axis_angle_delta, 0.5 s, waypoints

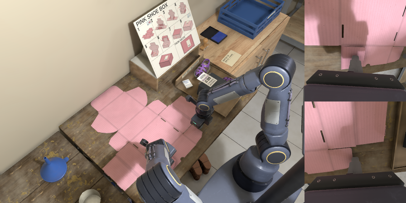R 361 -173 24, 0 -7 -100, 1 -100 7, 0. L 361 67 20, 1 -30 -95, 1 -95 30, 0. Base. Camera 81 467 1124, 40 -43 -81, -73 -68 0

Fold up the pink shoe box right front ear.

right position: 0.0 -0.6 -0.1; rotation: -1.00 -0.04 0.01 2.0; gripper: 0.0
left position: -0.1 -0.1 -0.5; rotation: -0.59 0.73 -0.35 0.2; gripper: 0.0
base: 0.0 0.0 0.0
